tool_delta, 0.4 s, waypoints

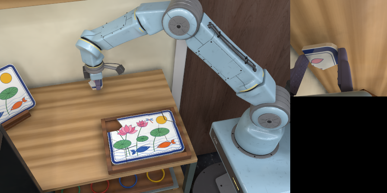R -184 739 757, 0 100 0, 20 0 -98, 52. Base. Camera 1648, 0 73 69, 100 1 0

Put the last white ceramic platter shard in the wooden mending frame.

R505532491500501574494 B500501500
